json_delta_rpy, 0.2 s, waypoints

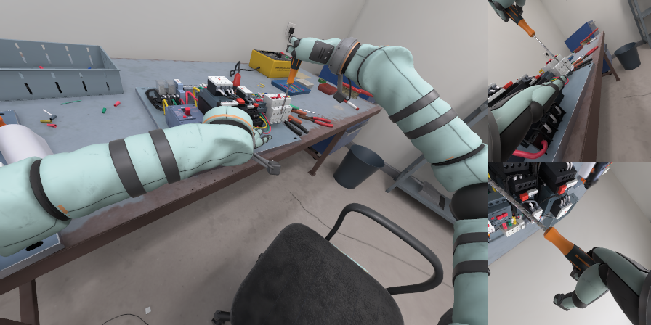R 755 -383 266, 98 -19 -1, 19 98 0, 6, tips 9 13 105, 17 31 57, 7 33 53. L 625 -270 27, 11 -32 -94, -76 58 -29, 24, tips 47 -87 63, 22 -121 81, 4 -127 89. Base. Head -28 15. Camera 346 -46 315, 61 -45 -65, -41 -88 24

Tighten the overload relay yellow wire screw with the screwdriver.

{"right": {"position": {"x": 0.2, "y": 22.8, "z": -2.1}, "rotation": {"roll": 0.1, "pitch": 0.1, "yaw": 14.5}, "grip": 0.12, "thumb": {"thumb_x": 0.0, "thumb_y": -0.7, "thumb_z": 0.0}, "index": {"index_x": -0.1, "index_y": 0.9, "index_z": -2.8}, "middle": {"middle_x": 0.3, "middle_y": 6.5, "middle_z": -2.0}}, "left": {"position": {"x": 0.3, "y": -0.3, "z": -0.4}, "thumb": {"thumb_x": 0.5, "thumb_y": -0.1, "thumb_z": -0.1}, "index": {"index_x": -0.1, "index_y": 0.1, "index_z": -0.4}, "middle": {"middle_x": 0.0, "middle_y": -2.6, "middle_z": -3.8}}, "base": {"forward": 0.0, "left": -0.1, "turn_left": 0.0}, "head": {"pan": 0.0, "tilt": 0.2}}
